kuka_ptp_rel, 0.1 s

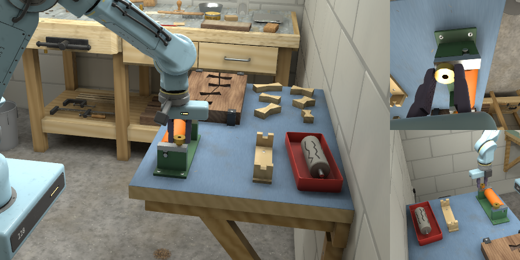R joints 18 28 45 110 -41 61 -74, 499 119 92, 0 0 -100, -99 -12 0, 27. Torso joints 460. Camera 683 -867 571, -12 90 -42, 99 15 3

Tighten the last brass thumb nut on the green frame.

PTP_REL {A1 -1.71, A2 -0.38, A3 -1.87, A4 -0.23, A5 1.15, A6 -0.27, A7 10.83}
GRIP(0.0)
